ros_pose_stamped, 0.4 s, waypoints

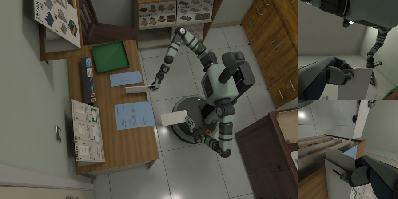R 528 -126 910, 68 -14 -72, -1 98 -20, 2, tips 14 32 104, 19 48 106, 4 45 105, -11 41 102. L 293 161 853, 50 -86 -2, -1 2 -100, 0, tips 13 -40 102, 20 -50 104, 5 -50 105, -8 -36 47. Base. Camera 804 616 2589, -13 -35 -93, -98 19 7
right_pose: {position: {x: 0.5282, y: -0.1259, z: 0.9098}, orientation: {x: -0.044, y: 0.926, z: -0.090, w: 0.364}}
right_gripper: {position: 0.0017}
right_thumb: {thumb_x: 0.0140, thumb_y: 0.0321, thumb_z: 0.1041}
right_index: {index_x: 0.0195, index_y: 0.0478, index_z: 0.1057}
right_middle: {middle_x: 0.0041, middle_y: 0.0452, middle_z: 0.1051}
right_ring: {ring_x: -0.0111, ring_y: 0.0415, ring_z: 0.1020}
left_pose: {position: {x: 0.2934, y: 0.1605, z: 0.8535}, orientation: {x: -0.186, y: 0.689, z: -0.675, w: 0.184}}
left_gripper: {position: 0.0000}
left_thumb: {thumb_x: 0.0129, thumb_y: -0.0401, thumb_z: 0.1024}
left_index: {index_x: 0.0200, index_y: -0.0504, index_z: 0.1045}
left_middle: {middle_x: 0.0048, middle_y: -0.0500, middle_z: 0.1050}
left_ring: {ring_x: -0.0082, ring_y: -0.0361, ring_z: 0.0467}
base: {forward: 0.0000, left: 0.0000, turn_left: 0.000}

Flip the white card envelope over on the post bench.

right_pose: {position: {x: 0.5286, y: -0.1140, z: 0.8968}, orientation: {x: -0.139, y: 0.898, z: -0.277, w: 0.312}}
right_gripper: {position: 0.0000}
right_thumb: {thumb_x: 0.0130, thumb_y: 0.0551, thumb_z: 0.0931}
right_index: {index_x: 0.0164, index_y: 0.0308, index_z: 0.0977}
right_middle: {middle_x: 0.0042, middle_y: 0.0397, middle_z: 0.1025}
right_ring: {ring_x: -0.0100, ring_y: 0.0370, ring_z: 0.0996}
left_pose: {position: {x: 0.2932, y: 0.1613, z: 0.8533}, orientation: {x: -0.186, y: 0.690, z: -0.675, w: 0.184}}
left_thumb: {thumb_x: 0.0137, thumb_y: -0.0471, thumb_z: 0.0995}
left_index: {index_x: 0.0190, index_y: -0.0448, index_z: 0.1025}
left_middle: {middle_x: 0.0046, middle_y: -0.0454, middle_z: 0.1030}
left_ring: {ring_x: -0.0082, ring_y: -0.0361, ring_z: 0.0466}
base: {forward: 0.0001, left: -0.0001, turn_left: 0.000}
